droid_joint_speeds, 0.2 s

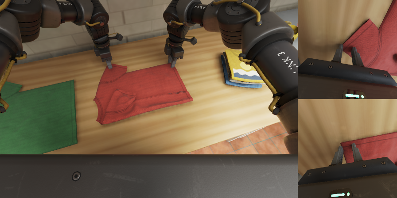R joints 91 -1 -123 46 -66 24 34, 656 -121 21, 0 0 -100, -96 -30 0, 28. L joints 95 11 -127 60 -60 22 -110, 648 209 21, 0 0 -100, -96 -29 0, 27. Torso joints 698. Base. Head 0 60. Camera 117 0 576, 50 0 -87, 0 -100 0

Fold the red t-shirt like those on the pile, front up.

[-0.05, -0.03, -0.03, -0.08, 0.03, 0.01, -0.03, 0.75, -0.05, -0.02, -0.02, -0.07, 0.03, 0.01, -0.02, 0.75, 0.000, 0.000, 0.000, 0.00, 0.00, 0.00]
